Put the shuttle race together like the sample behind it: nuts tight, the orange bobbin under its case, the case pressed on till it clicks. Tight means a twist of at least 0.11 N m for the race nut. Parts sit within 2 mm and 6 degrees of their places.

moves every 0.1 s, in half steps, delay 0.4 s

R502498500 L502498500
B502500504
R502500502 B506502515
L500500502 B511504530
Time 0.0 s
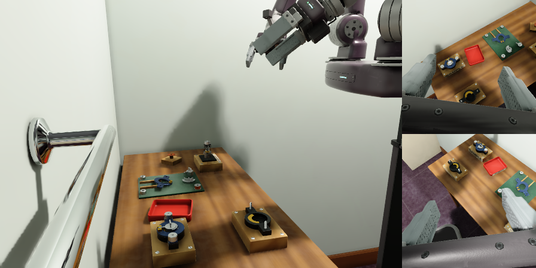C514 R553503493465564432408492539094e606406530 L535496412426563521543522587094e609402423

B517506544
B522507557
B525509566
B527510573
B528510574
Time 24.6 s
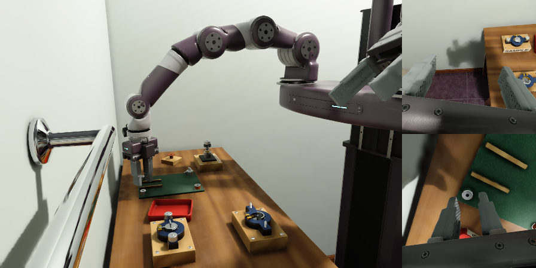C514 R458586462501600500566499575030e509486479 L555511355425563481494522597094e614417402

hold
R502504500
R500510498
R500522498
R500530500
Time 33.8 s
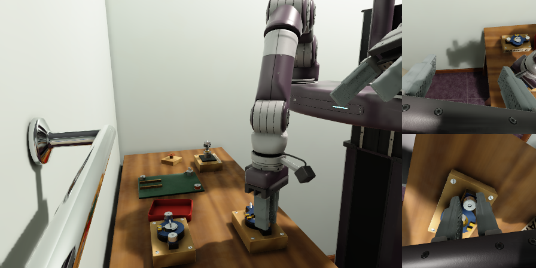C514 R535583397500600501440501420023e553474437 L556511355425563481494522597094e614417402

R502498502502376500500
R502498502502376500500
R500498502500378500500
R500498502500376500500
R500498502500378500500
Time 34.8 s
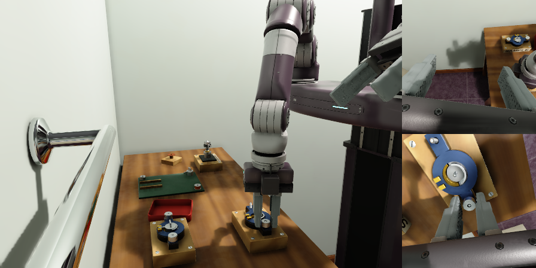C514 R535583396500600500600500492023e553473437 L556511355425563481494522597094e614417402

R502498502500376500500
R502498504500378500500
R502498502500376500500
R500498502500376500500
R500498502500376500500
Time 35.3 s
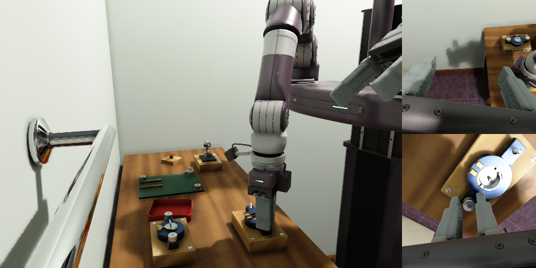C514 R535583396500600500550500587023e553473437 L556511355425563481494522597094e614417402

R502498502500386500489
R502498502500426500500
R502498504500472500493
hold
R502498504500500500493
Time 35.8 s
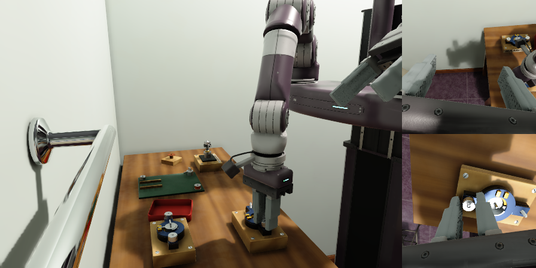C514 R535583396500600500435500576021e553473437 L556511355425563481494522597094e614417402

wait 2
R502498504498550500500
R502498504498600500500
R502498504500624500500
R502498504500626498500
R502498504500626500500
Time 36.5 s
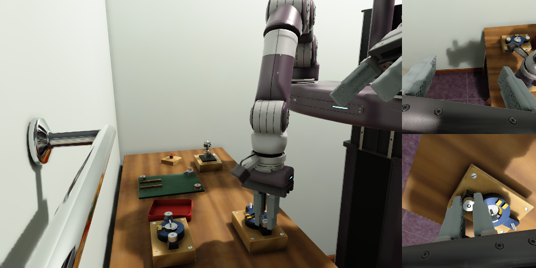C514 R535583396500600500420500560017e553473437 L556511355425563481494522597094e614417402

R502498504500618500500
R502498502500592500500
R502498502500562500500
R500498502498546500500
R500498502498542500500
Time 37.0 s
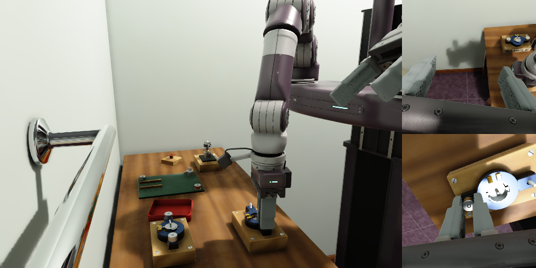C514 R535583396500600500508500600017e553473437 L556511355425563481494522597094e614417402

R500498502500540500500
R500498502500546500500
R500498502498574500500
R500498502500598500500
R500498502500586500500
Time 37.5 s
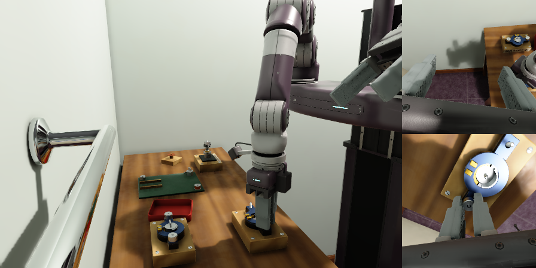C514 R535583396500600500564500577017e553473437 L556511355425563481494522597094e614417402

R500498502500560500500
R500498502500544500500
R500498502498540502500
R500498502498540502500
R500498502500546500500
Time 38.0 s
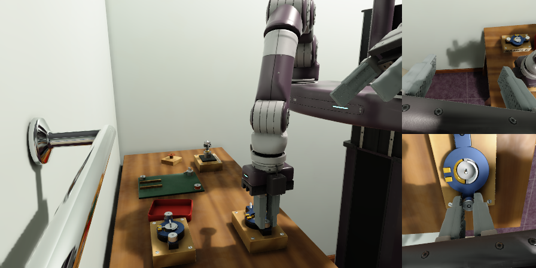C514 R535583396500600500597500523017e553473437 L556511355425563481494522597094e614417402

R500498502500574500500
R500498502500604500500
R500498504500620500500
R500498504498624500500
R500498504500624502500
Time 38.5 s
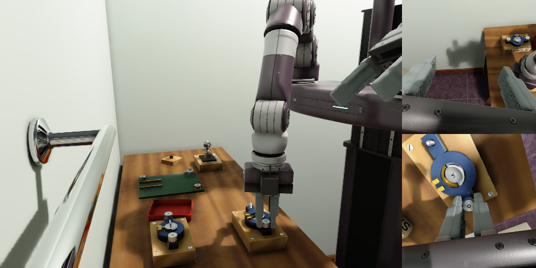C514 R535583396500600500599500483017e553473437 L556511355425563481494522597094e614417402

R500498504500624502500
R500498504500624500500
R500498504500622500500
R500498504500622500500
R500498504500624502500
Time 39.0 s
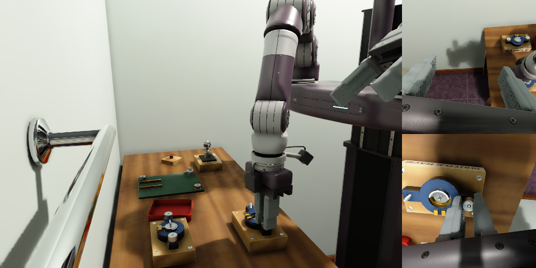C514 R535583396500600501536501407017e553474437 L556511354425563481494522597094e614417402

R500498504500624502500
R500498504500622500500
R500498504498624500500
R500498504500608502510
R500498504500524502506
